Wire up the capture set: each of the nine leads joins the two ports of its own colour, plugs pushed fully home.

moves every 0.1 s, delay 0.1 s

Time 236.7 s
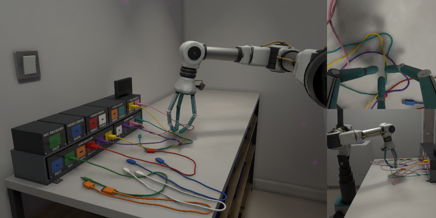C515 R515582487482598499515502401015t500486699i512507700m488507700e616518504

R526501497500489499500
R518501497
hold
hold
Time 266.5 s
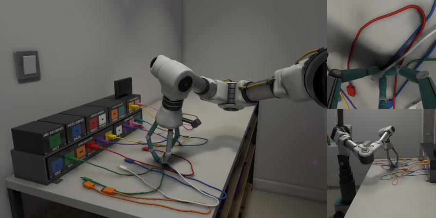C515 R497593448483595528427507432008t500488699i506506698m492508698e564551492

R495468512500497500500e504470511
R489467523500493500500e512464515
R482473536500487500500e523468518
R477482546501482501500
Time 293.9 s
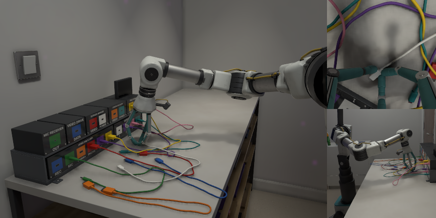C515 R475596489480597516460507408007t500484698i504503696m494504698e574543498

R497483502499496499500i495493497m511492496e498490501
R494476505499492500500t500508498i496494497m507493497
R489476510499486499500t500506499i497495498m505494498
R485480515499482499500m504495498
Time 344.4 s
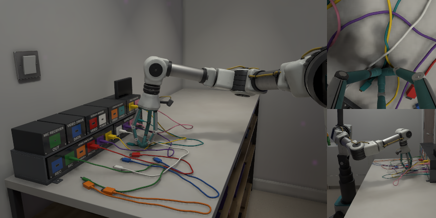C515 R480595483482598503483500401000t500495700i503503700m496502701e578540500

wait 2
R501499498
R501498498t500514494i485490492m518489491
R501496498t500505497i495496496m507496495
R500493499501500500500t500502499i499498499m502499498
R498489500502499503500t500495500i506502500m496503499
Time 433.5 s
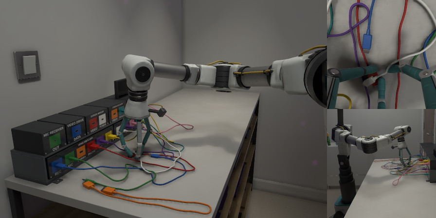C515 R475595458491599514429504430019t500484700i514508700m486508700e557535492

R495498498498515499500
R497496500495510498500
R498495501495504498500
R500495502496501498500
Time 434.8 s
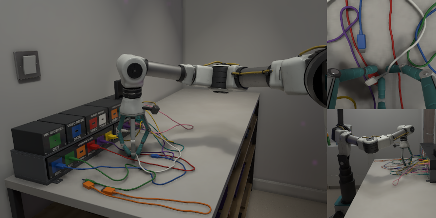C515 R473593458498600505418501442019t500484700i514508700m486508700e555535491

R499497501494500498500
hold
hold
hold
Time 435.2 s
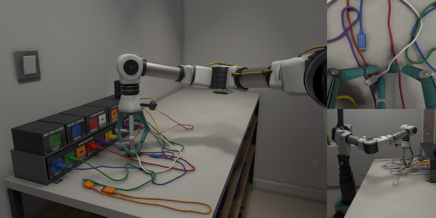C515 R473592458500600498418499442019t500484700i514508700m486508700e555536491

R499497501495500500500
R497497502491500501500t500503500i497498500m503498500
R498497503491500501500t500505500i496497500m505497500
R500498502t500505500i495497500m505497500
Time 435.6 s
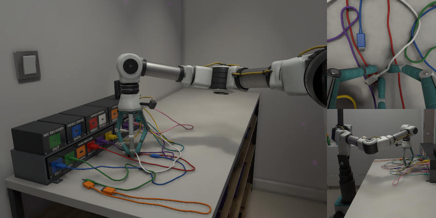C515 R472592459500600492418495442016t500486700i512508700m488507700e556536492

Rt500505500i495497500m505497500
R501498500t500506500i495497500m505497500
Rt500506500i495497500m505497500
R501499500t500501499i495497499m501499499
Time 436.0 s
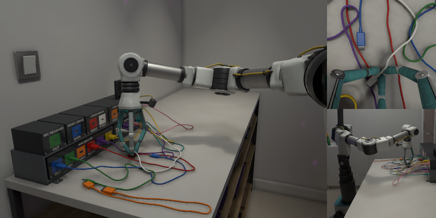C515 R472592459499599489418493442005t500491700i508505700m493505701e557537492

Rt500500499i494496499
Ri494496499
Ri494496499
R501498499i497498499
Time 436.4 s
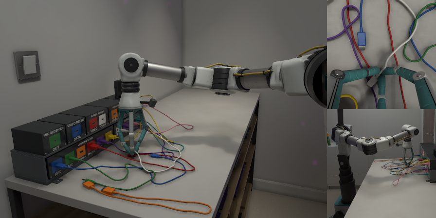C515 R472592459499599489418493443003t500490700i505503700m493505700e557537492

Rt500507498i491495496m508495497
Rt500512496i486492493m514492494
Rt500510496i487492494m512493495
Rt500507497i490494495m508495496
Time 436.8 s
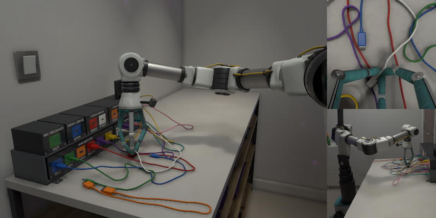C515 R472592459499599489418493443000t500492699i503502700m495503699e557537492

R500498499497500498500t500504498i494496496m505497497
R499497499495500497500t500500499i502501499m499500500
R498497500493500496500t500497501i507504500m495502501
R498497500493500496500t500496501i508504500m495502501
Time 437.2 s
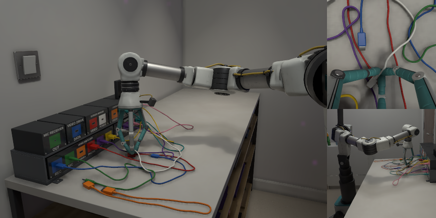C515 R472591459502599486418493443001t500491699i504503699m494504699e556537491

R498497500495500497500t500496501i507504500
R499498500t500498500i503501500
hold
Rt500501500i499499500
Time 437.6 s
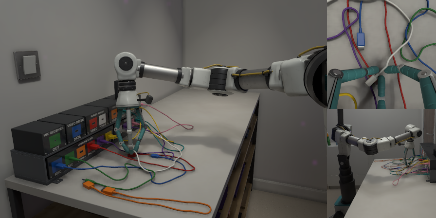C515 R472591459505598480418493443013t500487700i511507699m489506700e554537490

hold
hold
hold
R500498500
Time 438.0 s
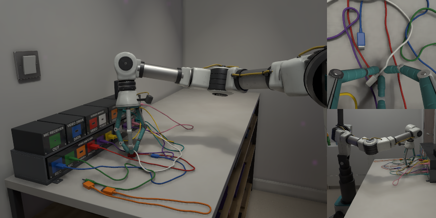C515 R472591459505598480418493443012t500488700i511506699m489506700e554537490

R500497500
R500496500
R500496500
hold
hold
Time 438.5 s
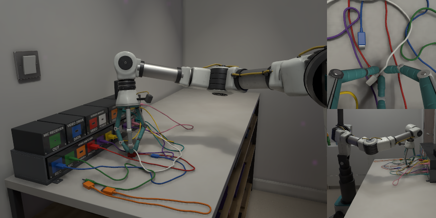C515 R471590460505598480418493443012t500488700i511506699m489506700e554537490

hold
R501499498500501500500
R501500497500503499500
R502501497501506499500
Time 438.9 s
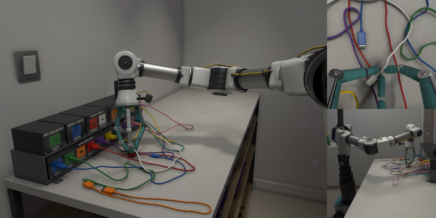C515 R471590460505598480417493444012t500488700i511506699m489506700e554537490

R501501497501507498500
R501500498501506499500
hold
R501499499
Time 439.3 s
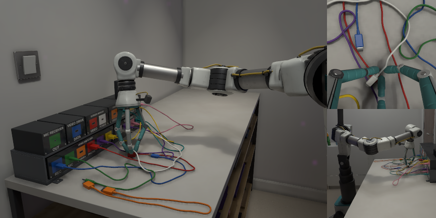C515 R472591459505598481414494450012t500488700i511506699m489506700e554537490

hold
hold
R501499499500499500500t500505500i496498500m505497500
R501499499500498500500
R501498499500496500500t500506500
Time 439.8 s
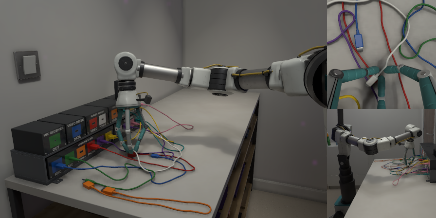C515 R472591460505598481414494450010t500489700i510506699m490506700e554537490

R500497498500495501500t500501499i495497499m500500499
R500497498500494501500
R500497498500495501500m500499499
R501498499500496501500i495497500
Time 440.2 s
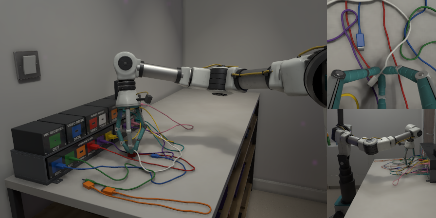C515 R472590459505598481417494445006t500490700i507504700m492505699e554537490

Rt500501500
Ri495497500
Ri494496499
Rt500505498i494496497m504497498
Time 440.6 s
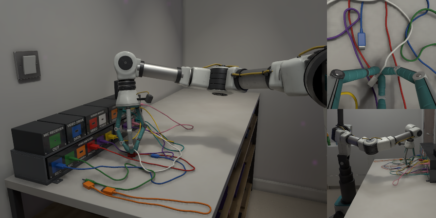C515 R472590460505598481418493443005t500489700i505503701m492505699e554537490

Rt500513495i485491492m513492494
R500498499t500519492i477486487m522487490
R500497499t500515495i482489491m515490494
R500494498m513491494
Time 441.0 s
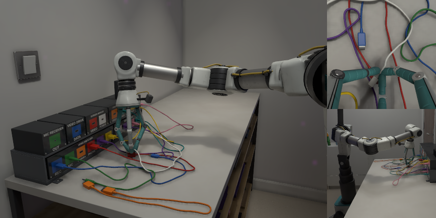C515 R472590460505598481418493443000t500491699i503503700m496504698e554537490

R501491498t500512496i485491493m510493496
R500486499501499501500t500510497i488492494m507494497
R499481500504496501500
R497478500508492502500
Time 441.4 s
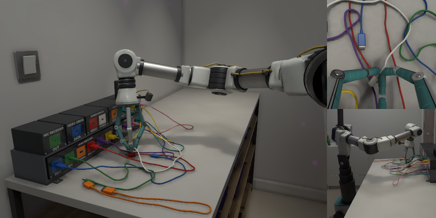C515 R472588460505598481419493442000t500491699i503503700m496504698e553535490

R497478499511488503500
R497480500513485503500i487491494m509494497e493479498
R497481501514484504500t500511496m509493496e494475499
R497482502515484504500i486491493e496473500
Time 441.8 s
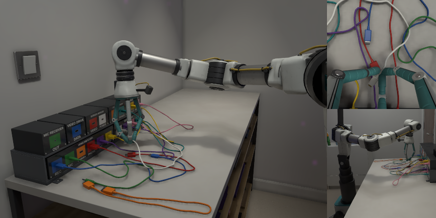C515 R470581461503600494428498431000t500491700i503503700m496504698e551528490

R497484502515485504500m510493496
R496485503514485504500t500512496i485490493
R495485503514484504500m511492495
R495486504514484504500t500513495i484490492
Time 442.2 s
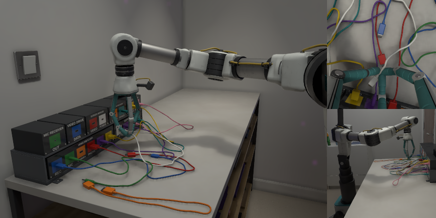C515 R469576463499600510440507421000t500491700i503503700m496504698e550522490

R494487505515484504500m512492495
R492488507515485504500i483489492
R489488508514485504500t500514495i483489491m513491494
R486490509512488503500i482489491
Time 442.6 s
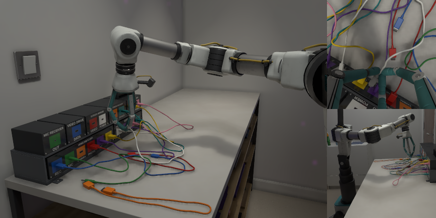C515 R465572467490596527457520412000t500491699i503503700m496504698e550517489

R483492510m513491494
R485496508
R490498504501499500500t500512496i485490493m510493496
Rt500510497i488492494m507494497
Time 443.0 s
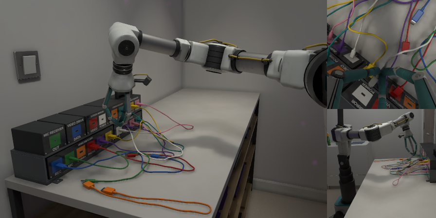C515 R460570471486593534464527411000t500491699i503503700m496504698e548516488

R500498499
hold
hold
R498497501500500505500t500510496i487491493m509493496
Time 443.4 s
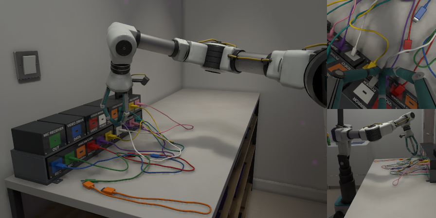C515 R459570471485593534464527411000t500491700i503503700m496504698e548516488

R495497503499501509500t500511496
R493497504i486491493
R492498503m510493496
R492498502t500512496i485490493
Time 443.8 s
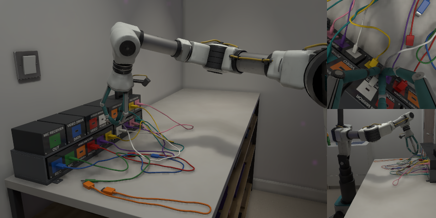C515 R457569472479592533462523411000t500491700i503503700m496504698e550516489

R494499501m511492495
R496498501t500513495i484490492
Rm512492495
Ri483489492m512491495
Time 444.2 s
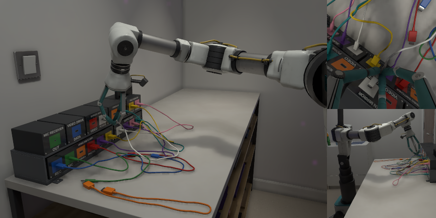C515 R455569473479592533461523411000t500491699i503503700m496504698e549516489

R499499499501500501500t500515494i481488490m515490493
Rt500517493i478486489m517489492
R499499499t500519492i476485487m519487490
Rt500520492i475484486m520487490
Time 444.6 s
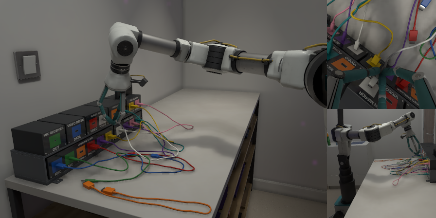C515 R455569473478592534461523411000t500491699i503503700m496504698e549516489

hold
hold
R500498499
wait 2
R499498499
hold
R498498500
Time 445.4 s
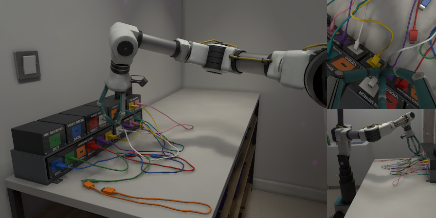C515 R455569473478592534461523411000t500491699i503503700m497504698e549516489

R497498500
hold
hold
hold
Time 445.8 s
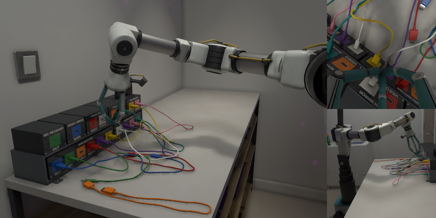C515 R454569473478592534461523411000t500491699i503503700m497504698e548516488

R497499500t500523490i471482483m523485487
R496499501i470482483m524484487
Rt500524490
R495499501
hold
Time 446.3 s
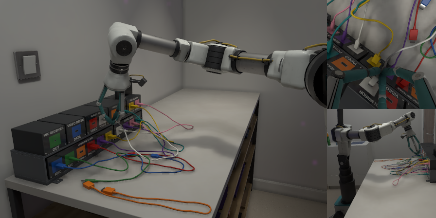C515 R454569473478592533461523411000t500491699i503503700m497504697e548516488

hold
hold
hold
R496499502t500527488i466479479m529481484
R495499504t500528487i464478478m530481483
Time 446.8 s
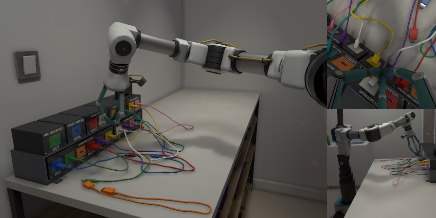C515 R454569473478592533461523411000t500492699i503503700m497504697e548516488

R494499505
hold
R494498504m530480483
hold
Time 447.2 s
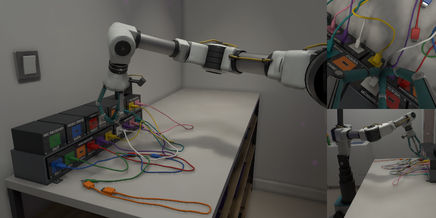C515 R453569474479592533461523411000t500492699i503503700m497504697e548516488

hold
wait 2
R495499502
R494500502
hold
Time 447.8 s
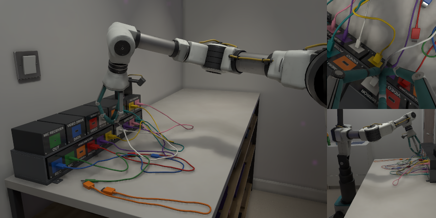C515 R453569474479592533461523411000t500492699i503503700m497504697e548516488

hold
hold
R498499501i465479478m529481483
R501499500t500520491i475485485m520486489
R502499500t500505497i494496495m503496498
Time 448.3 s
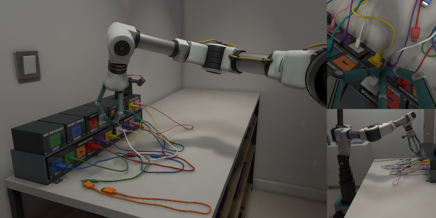C515 R453569474478592533461523411000t500492699i503503700m497504697e548516488

R502499499t500494500i508504499m491503502
R502498499500500500500t500493501i511505500m489504502
R503497498t500492502i512506501m489504503
R505493497t500496501i507503501m490502502
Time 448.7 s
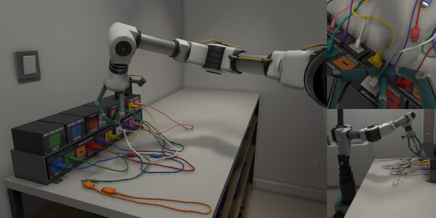C515 R453569474478592533461523411012t500486699i511506699m492507698e548516488

R507488496t500499500i501501500m491501502
R514485493500498500500t500501500i498499500
R521483489499496500500t500503500m501498500
R529485486498490500500t500505500i496498500m505498500
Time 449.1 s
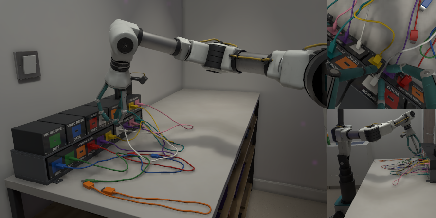C515 R456566473478592533462523410022t500484700i514508699m482509700e551515490

R533489484496484500500t500506500i496498501m506498500
R533494484495479500500t500505500i496498500m506498500
R531498485495477500500t500505500i496497500m506497500
R526504487495477500500t500505500i495497500m505497500e535508516
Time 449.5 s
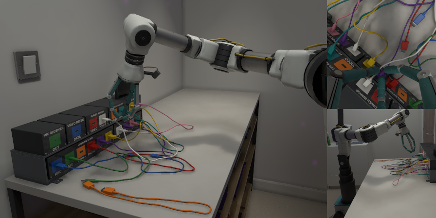C515 R466562468472593525480519404010t500491700i510506700m489506700e562516496

R520511489495477500500t500505500m505497500e533510514
R513519492495477500500t500504500i495497500m505497500
R507526496495477500500t500506498i493496497m508496497
R503532499494477500500t500512495i485491493m515491493
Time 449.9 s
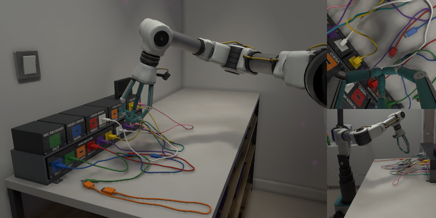C515 R473567463467594511507514401000t500495700i506504700m494504701e572520500

R501535500495479500500t500506498i493496497m507496497
R501534500496484500500
R501530500498490500500
R501519499499495500500
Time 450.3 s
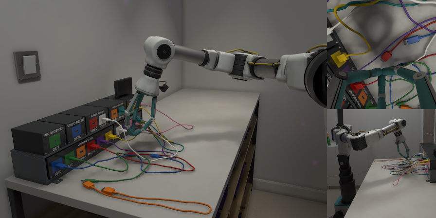C515 R473579463466594498529508405000t500496700i505504700m495503700e577526502

hold
hold
hold
Rt500505498
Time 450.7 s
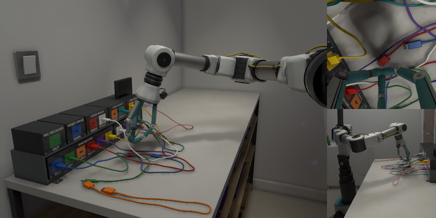C515 R473583463466594496532508405000t500496700i505504700m495503700e578528502

hold
R500503499
R501510499500499500500
R501519499i494496497m506497497
R501524499
R501521499t500503498i496498498m504498498
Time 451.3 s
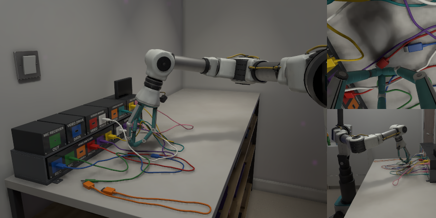C515 R473588463466594496533508406000t500496700i505504700m495504700e578530502

Rt500494499i504502499m496502499
R500504499t500484500i512507500m488507500
Rt500482501i515507500m486508500
R500499498500499500500
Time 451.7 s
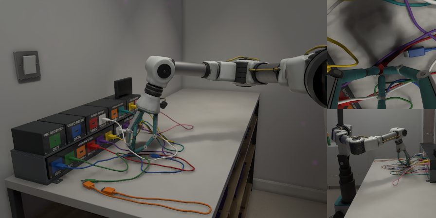C515 R473591463466594496533508406016t500485699i512508699m488508699e579531502

hold
Ri501501500
Rm499500500
hold
R501499499
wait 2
R500501499
R500505499
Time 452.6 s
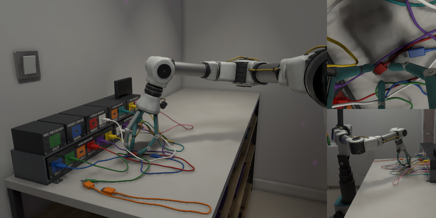C515 R473592463466594495533507406034t500477700i520512699m480512700e579531502

R500509499
R501511498
R501509498t500506500i496498500m504497500
R501507498
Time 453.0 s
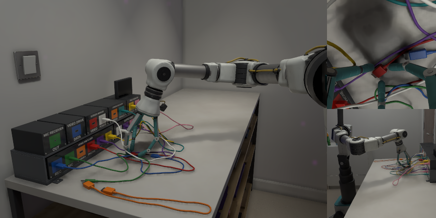C515 R473594463466594495533507406032t500477700i518510698m480512700e579532502

R500507499t500506500i498499502m504498500
R500506499t500507500i499499502m505498500
R500506499t500507499i500499502
Rt500502499i500499502m500500499
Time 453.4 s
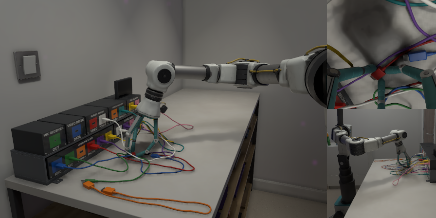C515 R473595463466594495533508406021t500482701i511508697m484509700e579533502

Rt500508497i499498500m506496498
Rt500514495i493494498m513492495
Rt500520494i488490495m520488493
Rt500520493i487490495m519488492
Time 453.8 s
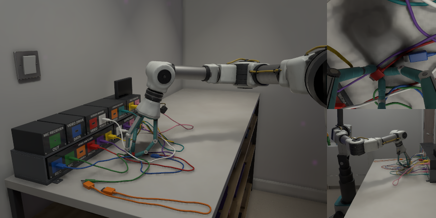C515 R473596463466594495533508406016t500483700i507507696m488509699e579533501

Rt500519494
hold
R501502498
R501497498
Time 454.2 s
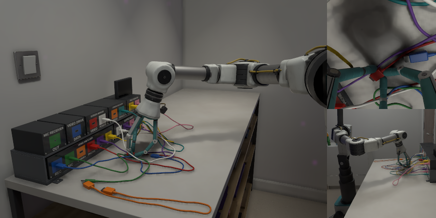C515 R473596463466594496533508406013t500483700i506507696m492510698e579533502

R501491498
R504483499
R507477499t500516495i492492497m510489495
R510473500t500513496i495493498m507490497e511488504
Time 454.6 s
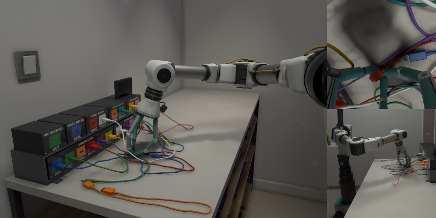C515 R474593463466594495533508406013t500484700i506507697m492510698e580532502

R512474501
R509481501
Rm508490496
hold
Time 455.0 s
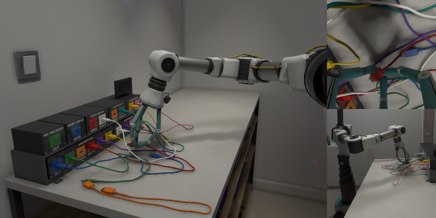C515 R477586464466594495533508406014t500484700i506507697m491510698e582528503

hold
R501494498
R501489498
R502481498500501500500
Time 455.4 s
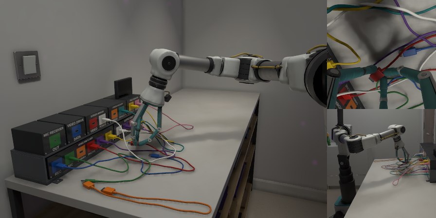C515 R477585464466594495533507406014t500484700i506507697m492510698e582528503

R502473498500502500500
R499464496500508500500
R494458493500514500500
R485459490500520499500
